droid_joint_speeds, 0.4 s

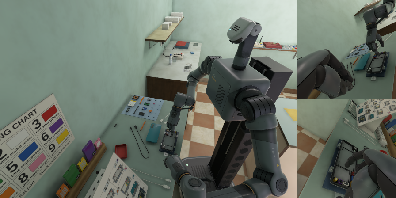R joints 4 49 -58 138 16 -62 17, 335 -44 867, -1 -6 -100, 57 82 -5, 45, tips 17 6 119, 28 93 122, 6 44 75, -13 40 66. L joints -11 39 16 99 -78 87 105, 408 284 980, 8 -43 -90, -34 84 -43, 0, tips 16 -41 123, 24 -52 125, 6 -51 124, -13 -52 121. Torso joints 716. Base. Camera 530 687 1687, -3 -80 -60, -100 6 -3

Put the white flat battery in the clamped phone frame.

[0.09, 0.48, 0.45, -0.12, 0.78, 0.41, -0.37, 0.56, 0.000, 0.000, 0.000, -0.003, -0.020, -0.002, 0.000, 0.000, 0.000, 0.000, 0.000, 0.000, 0.00, 0.00, 0.00, -0.01, 0.00, 0.00, -0.01, 1.00, 0.000, 0.000, 0.000, 0.000, 0.000, 0.000, 0.000, 0.000, 0.000, 0.000, 0.000, 0.000, 0.000, 0.000, 0.000, 0.000]
